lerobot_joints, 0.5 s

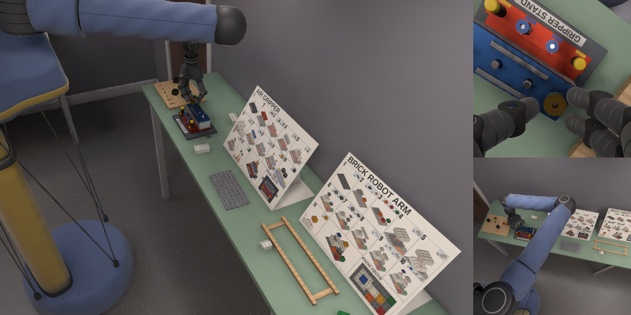R joints 84 39 -105 108 -74 -11 56, 681 -182 108, 0 -1 -100, -22 98 -1, 27, tips 0 -25 176, 15 24 178, -15 24 178. Torso joints 911. Base. Camera -207 -1364 1004, 54 54 -65, 73 -69 4
{"j1.pos": 83.6, "j2.pos": 38.6, "j3.pos": -105.1, "j4.pos": 107.9, "j5.pos": -73.6, "j6.pos": -11.2, "j7.pos": 55.9, "grip.pos": 18, "thumb_x.pos": 0.0, "thumb_y.pos": -25.0, "thumb_z.pos": 176.2, "index_x.pos": 15.2, "index_y.pos": 24.4, "index_z.pos": 178.2, "middle_x.pos": -15.2, "middle_y.pos": 24.1, "middle_z.pos": 178.3, "t1.pos": 911.4, "forward.pos": 0.0, "left.pos": 0.0, "turn_left.pos": 0.0}

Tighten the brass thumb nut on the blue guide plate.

{"j1.pos": 86.9, "j2.pos": 37.3, "j3.pos": -109.8, "j4.pos": 107.9, "j5.pos": -70.4, "j6.pos": -9.5, "j7.pos": 1.8, "grip.pos": 17, "thumb_x.pos": 0.0, "thumb_y.pos": -24.8, "thumb_z.pos": 176.2, "index_x.pos": 15.2, "index_y.pos": 24.1, "index_z.pos": 178.2, "middle_x.pos": -15.2, "middle_y.pos": 24.2, "middle_z.pos": 178.3, "t1.pos": 911.5, "forward.pos": 0.0, "left.pos": 0.0, "turn_left.pos": 0.0}
